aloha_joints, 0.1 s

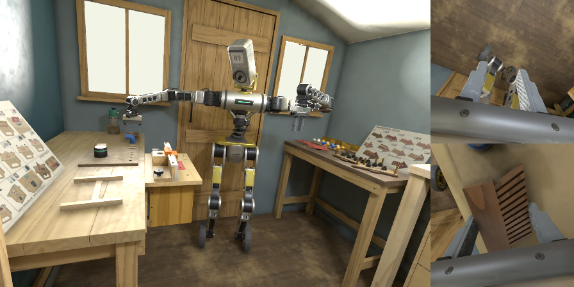R joints 92 119 -103 78 91 -79 -59, 127 -694 926, 0 0 -100, 31 -95 0, 69. L joints 105 70 -85 125 106 -103 87, 337 270 1093, 1 0 -100, 51 -86 1, 42. Torso joints 444. Base. Camera 1449 -204 1251, -97 3 -25, 1 100 10
[1.839, 1.216, -1.480, 2.177, 1.842, -1.790, 1.526, 0.38, 1.607, 2.069, -1.791, 1.356, 1.597, -1.379, -1.028, 0.62, 0.444, 0.000, 0.000, 0.000]

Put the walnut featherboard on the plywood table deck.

[1.839, 1.217, -1.480, 2.177, 1.842, -1.790, 1.526, 0.38, 1.560, 2.123, -1.665, 1.478, 1.584, -1.468, -0.960, 0.53, 0.444, 0.000, 0.000, 0.000]
